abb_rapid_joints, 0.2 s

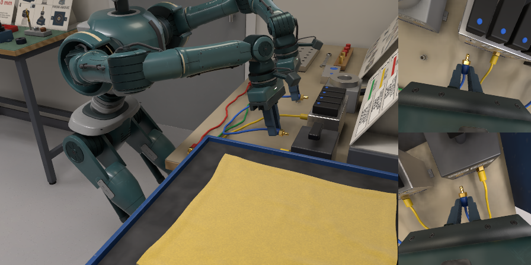R joints 106 32 -100 84 -89 82 -122, 572 -161 72, 26 -2 -97, -11 -99 -1, 16. L joints 111 15 -107 75 99 -78 65, 571 55 78, 26 3 -97, 10 -99 0, 16. Torso joints 271. Base. Camera 798 -1014 547, -40 78 -48, 90 44 -4
T_ROB_R: MoveAbsJ [105.7,32.1,-99.6,83.8,-89.0,81.9,-122.0], vmax, fine, tool0;
T_ROB_R: g_MoveTo 15.6;
T_ROB_L: MoveAbsJ [111.1,14.6,-107.4,75.3,99.0,-77.7,64.5], vmax, fine, tool0;
T_ROB_L: g_MoveTo 15.6;
Set_torso [271.1];
Set_base [0.0,0.0,0.0];

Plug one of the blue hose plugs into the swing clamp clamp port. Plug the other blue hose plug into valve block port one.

T_ROB_R: MoveAbsJ [103.8,32.0,-99.5,82.3,-89.4,79.8,-128.1], vmax, fine, tool0;
T_ROB_R: g_MoveTo 0.0;
T_ROB_L: MoveAbsJ [108.4,14.5,-107.6,73.6,97.7,-75.2,58.4], vmax, fine, tool0;
T_ROB_L: g_MoveTo 0.0;
Set_base [0.1,0.0,0.0];
